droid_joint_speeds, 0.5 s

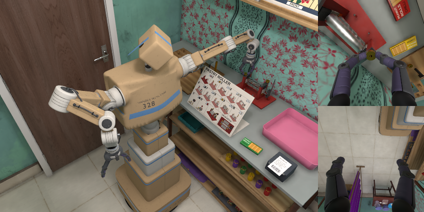R joints -13 134 16 133 -56 27 64, 274 -383 229, 0 0 -100, 0 100 0, 126, tips 0 -74 146, 0 74 147. L joints -42 107 -87 28 75 49 -146, 110 786 163, 0 0 -100, -61 -79 0, 19, tips 0 18 145, 0 -18 146. Torso joints 505. Base. Camera 996 -640 1345, -58 42 -69, 60 80 -2

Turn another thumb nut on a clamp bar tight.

[0.00, 0.00, 0.00, 0.00, 0.00, 0.00, 0.00, 0.00, 0.000, 0.000, 0.000, 0.000, 0.000, 0.000, 0.03, -0.08, 0.04, -0.16, 0.06, 0.08, -0.37, 0.97, 0.000, 0.007, 0.003, 0.000, -0.011, 0.007, 0.000, 0.000, 0.000, 0.000]
